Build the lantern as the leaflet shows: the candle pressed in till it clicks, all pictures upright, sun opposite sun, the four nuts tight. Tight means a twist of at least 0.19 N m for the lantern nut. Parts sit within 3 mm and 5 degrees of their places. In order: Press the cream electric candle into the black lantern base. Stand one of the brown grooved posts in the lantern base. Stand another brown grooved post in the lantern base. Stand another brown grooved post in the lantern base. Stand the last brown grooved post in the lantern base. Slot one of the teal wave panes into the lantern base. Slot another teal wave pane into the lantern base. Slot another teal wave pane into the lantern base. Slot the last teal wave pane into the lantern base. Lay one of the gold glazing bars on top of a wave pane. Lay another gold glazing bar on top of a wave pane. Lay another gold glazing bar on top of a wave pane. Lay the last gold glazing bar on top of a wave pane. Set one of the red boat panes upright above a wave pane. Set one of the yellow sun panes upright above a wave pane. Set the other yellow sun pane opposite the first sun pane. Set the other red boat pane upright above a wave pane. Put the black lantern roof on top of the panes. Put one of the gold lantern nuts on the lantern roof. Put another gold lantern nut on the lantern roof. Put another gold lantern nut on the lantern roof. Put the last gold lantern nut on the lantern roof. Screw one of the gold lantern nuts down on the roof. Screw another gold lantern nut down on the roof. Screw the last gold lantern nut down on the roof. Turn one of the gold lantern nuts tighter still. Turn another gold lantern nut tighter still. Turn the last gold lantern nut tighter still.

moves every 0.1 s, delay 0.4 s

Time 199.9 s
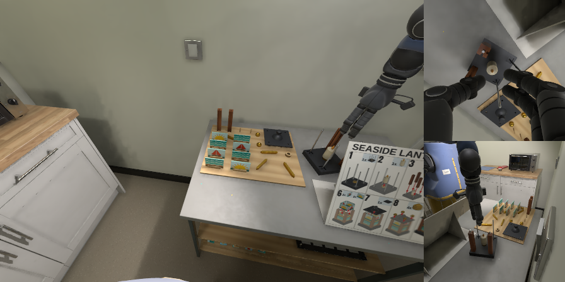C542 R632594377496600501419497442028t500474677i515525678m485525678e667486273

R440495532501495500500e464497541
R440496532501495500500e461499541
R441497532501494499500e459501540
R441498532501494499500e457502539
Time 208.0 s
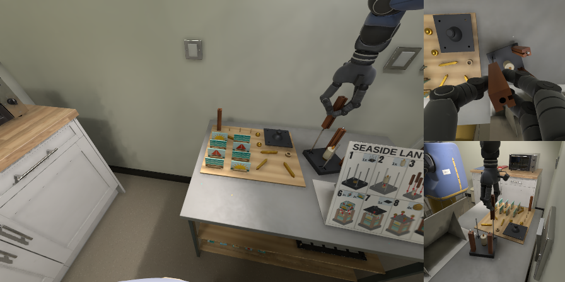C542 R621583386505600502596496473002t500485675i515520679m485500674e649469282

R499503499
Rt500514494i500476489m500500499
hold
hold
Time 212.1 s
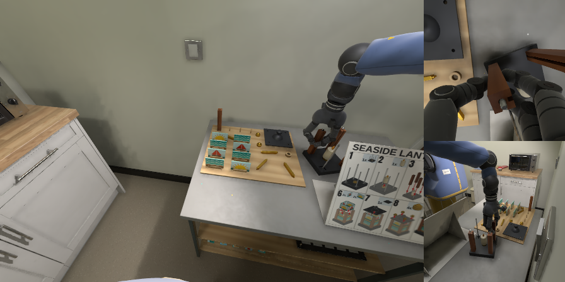C542 R621622386508600504596494473002t500485676i515520677m485500674e661496293

R499499498
R498499498i500476490
R497499498
R497499498
Ri500478491
hold
R499500499
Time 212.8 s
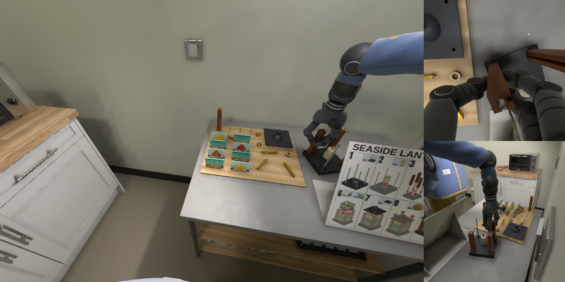C542 R621622386507600504596495473002t500485676i515520677m485500674e662496292

R500501500
R500502500i500476490
R499502500
hold
hold
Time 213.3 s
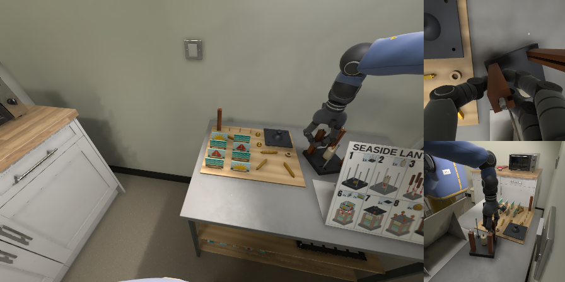C542 R621622385506600504596495474002t500485676i515520677m485500674e662497291

R499500500t500510496i500482493
Rt500503499i500494498
Rt500499500i500501500m500501500
Rt500498500i500502500m500503500
Rt500497500i500503500m500504500
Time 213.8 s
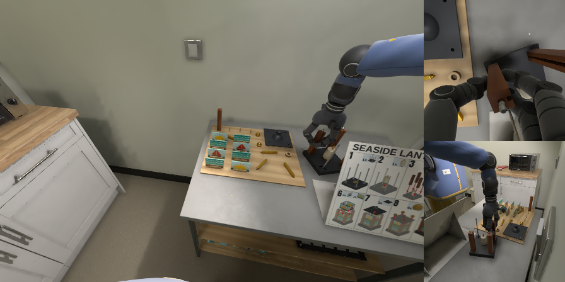C542 R621623386506600504596495473002t500485676i515520677m485500674e662497292

Rt500496500i500503500m500505501
Rt500491500i500508500m500518503
Rt500493500i500505500m500519503
Rt500496500i500501500m500516503
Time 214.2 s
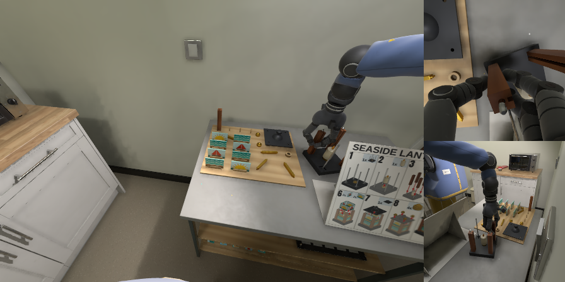C542 R621624386506600504596495473009t500481676i515523678m485502674e662497292

Ri500497500
R499497499i500496500m500504501
R499493499
R499485499
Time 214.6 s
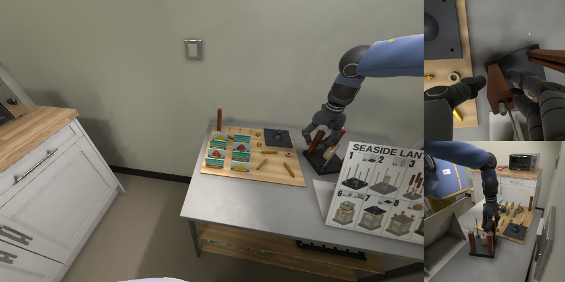C542 R621623386507600504596495473027t500474676i515528678m485520677e662497292

R498472500
R498460500m500501500e495481492
R498453500e494477490
R496452501500502500500e492478492
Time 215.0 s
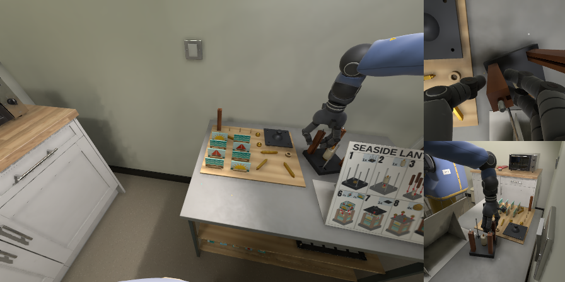C542 R621621386506600504596495473027t500474677i515524678m485523678e662496291

R487458506500512500500
R475468512501523501500
R462478518501533502500
R455484522501540502500
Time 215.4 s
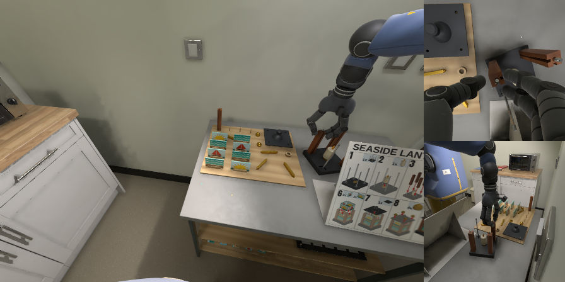C542 R621603386506600505596495472028t500474677i515524678m485524678e660487287

R451489523501544502500e472505535
R450492524502546502500e472507535
R449494524502546502500e471510535
R449496523502546502500e471513535
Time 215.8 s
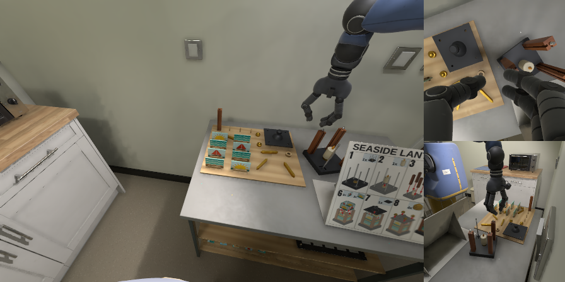C542 R607593393505600504575499434028t500474677i515524678m485524678e652484295

R450498524502547502500e469515535
R450500524502547502500e467514534
R449501524502546502500e466517534
R448502524502547501500e463519534
